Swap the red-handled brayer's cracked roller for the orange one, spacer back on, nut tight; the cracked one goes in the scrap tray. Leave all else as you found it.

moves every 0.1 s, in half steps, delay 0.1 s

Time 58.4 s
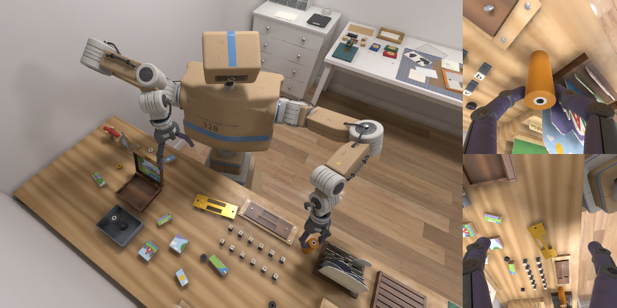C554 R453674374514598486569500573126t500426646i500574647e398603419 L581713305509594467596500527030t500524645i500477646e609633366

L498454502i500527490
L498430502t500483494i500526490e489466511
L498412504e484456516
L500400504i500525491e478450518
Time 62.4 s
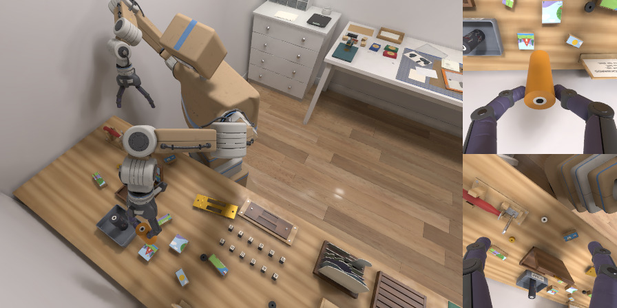C554 R398674442500598480600500501126t500426646i500574647e391603511 L437667302483594471586500449031t500524645i500476646e502608342

B508487426
B508487425
B508487425
Lt500487496i500521492 B508487428
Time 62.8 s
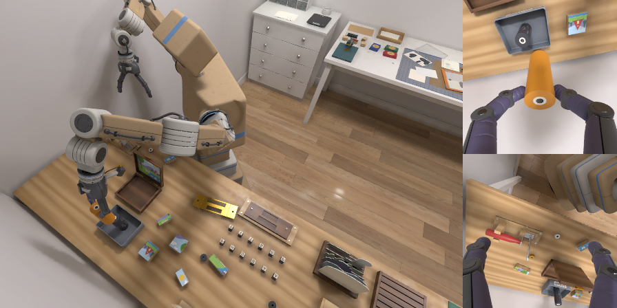C554 R391674464496598481598500478126t500426646i500574647e400603532 L398667319477594476572500431031t500524645i500476646e471608343

B507488433
B507489439
L504496502 B506490447
B505492458
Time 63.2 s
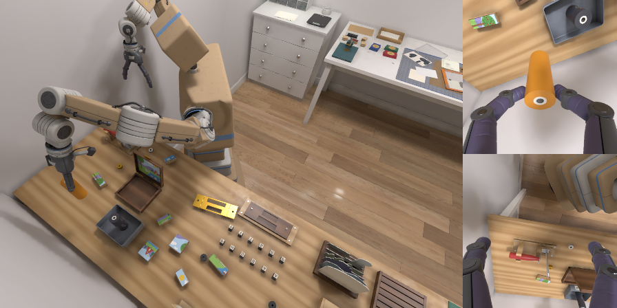C554 R390674484492598482592500460126t500426646i500574647e412603550 L369667341472594480558500418031t500524646i500476646e444608350

B503495470
B501498484
hold
hold
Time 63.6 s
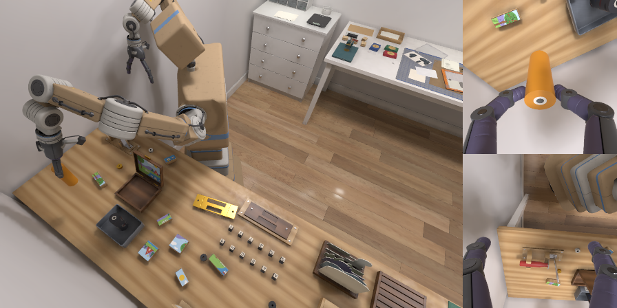C554 R391674492491598482588500453126t500426646i500574647e419603557 L358667351471594483551500414031t500524646i500476646e432608356

hold
hold
hold
hold
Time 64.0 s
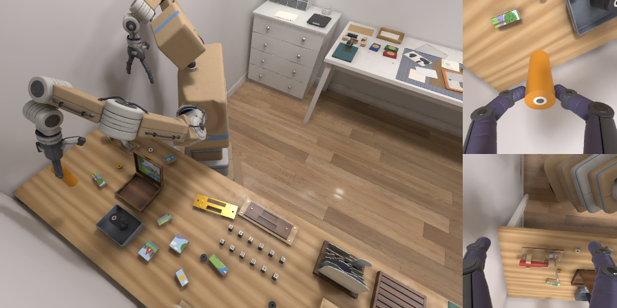C554 R391674492491598483588500453126t500426646i500574647e419603557 L359667350471594483551500414031t500524646i500476646e432608356

L506494515500504500500
L509492531500508500500
L514488558500516500500e509486511
L519484581500524500500e516478520
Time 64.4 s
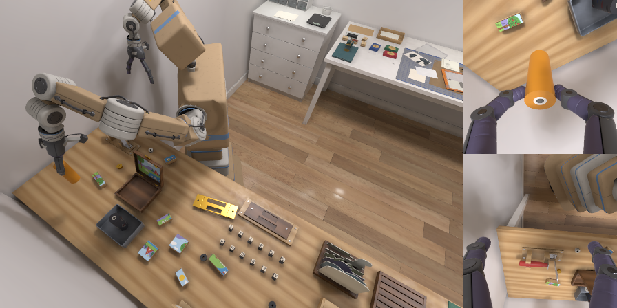C554 R391674492491598483588500453126t500426646i500574647e419603557 L359666355470594484548500412031t500524646i500477646e432608356

L525482597500528500500e513478524
L527482606500530498500e508482523
L525482605502532498500e501484526
L524482607502532498500e499484530
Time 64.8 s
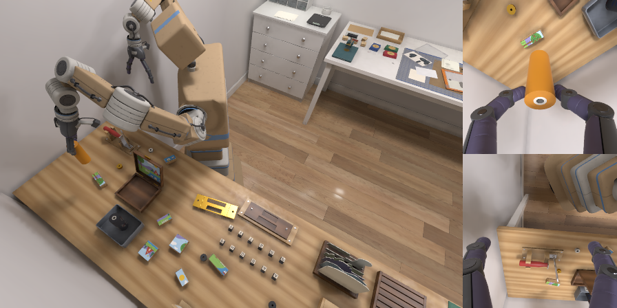C554 R391674492491598483588500453126t500426646i500574647e419603557 L364663376468594490528500404031t500524646i500476646e436603360

L524482609502532498500e498486534
L524482607502532498500
L526482608502532500500
L526482608500532500500
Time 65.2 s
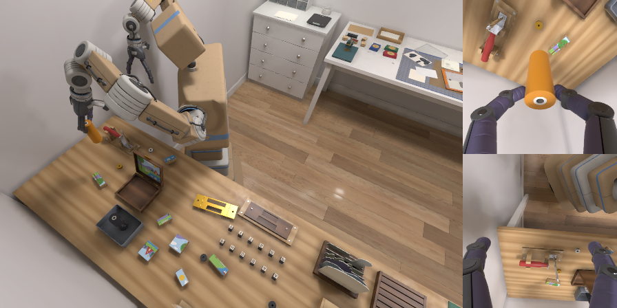C554 R391674492491598483588500453126t500426646i500574647e419603557 L369660399467594498505500400031t500524646i500477646e436600367

L525486605500534498500
L521494601502534498500
L517518580502534498500
L514540554502532500500
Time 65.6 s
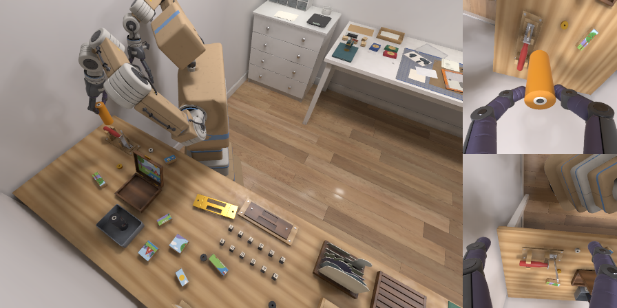C554 R391674492491598482588500453126t500426646i500574647e419603557 L373659421468595506480500402031t500524646i500476646e434598376

L507542525502522500500
L504532504502512500500
L502516498502506500500
hold
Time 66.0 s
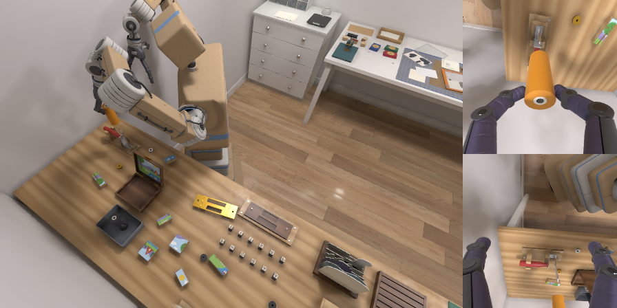C554 R390674492491598482588500453126t500426646i500574647e419603557 L375667426469595511466500406031t500524646i500477646e430601374

hold
L506506499
L508520497
L511534495498500498500
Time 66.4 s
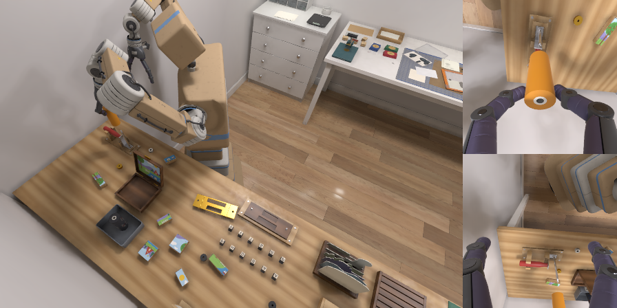C554 R391674492491598482588500453126t500426646i500574647e419603557 L375669426469594512466501406031t500524646i500477646e429601373

L511540495
L506536499
L504530500
L504522500
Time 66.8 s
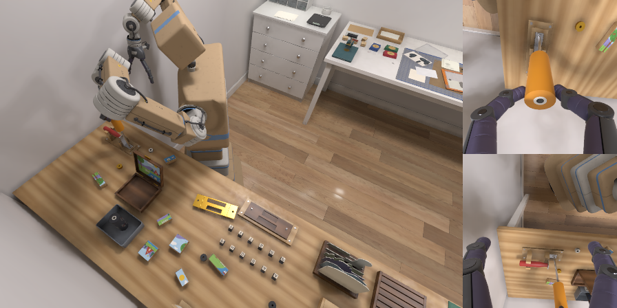C554 R391674492491598482588500453126t500426646i500574647e419603557 L376678426470595511466500406031t500524646i500477646e425605371

L504518498
L502516498
L502512500
L502506500
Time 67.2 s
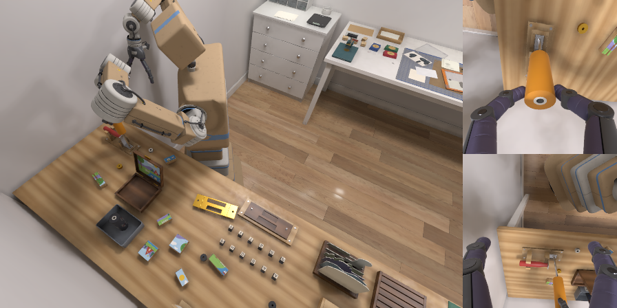C554 R391674492491598482588500453126t500426646i500574647e419603557 L376682426470595511466500406031t500524646i500477646e423607370

hold
hold
hold
L502508500
L502524500
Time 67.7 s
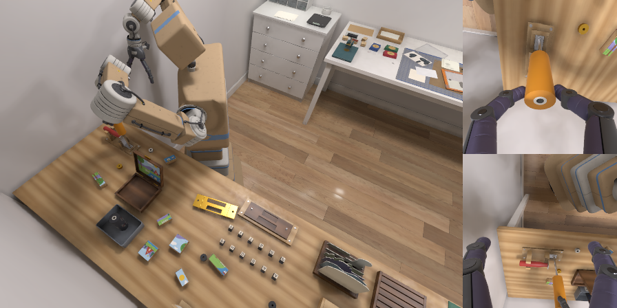C554 R391674492491598482588500453126t500426646i500574647e419603557 L376683426470595511466500406031t500524646i500477646e423607370

L502546500e482516502
L502562500e473522503
L502566498
L504566498
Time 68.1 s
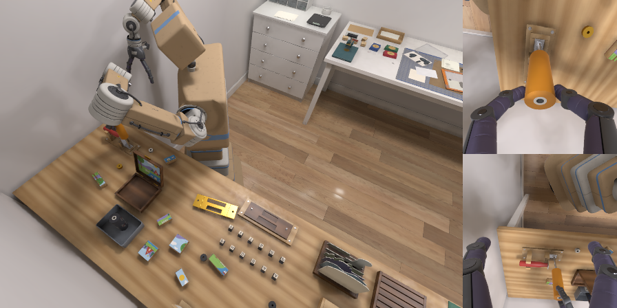C554 R391674492491598482588500453126t500426646i500574647e419603557 L376694426470595511466500406031t500524646i500477646e417612371

L504558500
L504546500
L502530498
L502518498t500490497i500516495
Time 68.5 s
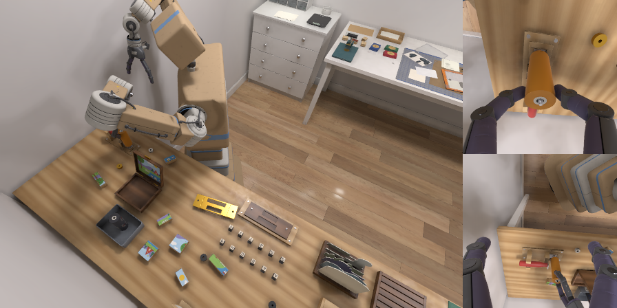C554 R391674492491598482588500453126t500426646i500574647e419603557 L376706426470595511466500406031t500524646i500477646e413617371

L502508500t500496499i500506499
L502502500t500501500i500499500
Lt500503500i500497500
Lt500505500i500495500
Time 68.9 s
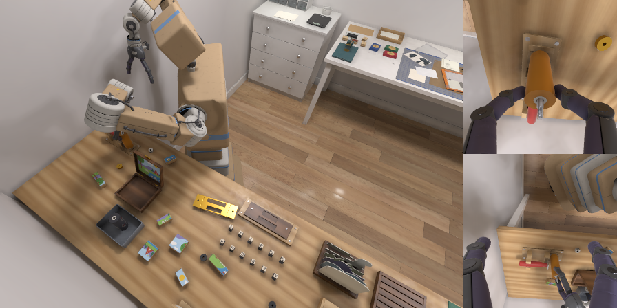C554 R391674492491598482588500453126t500426646i500574647e419603557 L376709426470595511466500406033t500525646i500476646e411618372

Lt500510500i500490500
hold
Li500494500
L502494500t500495500i500505500
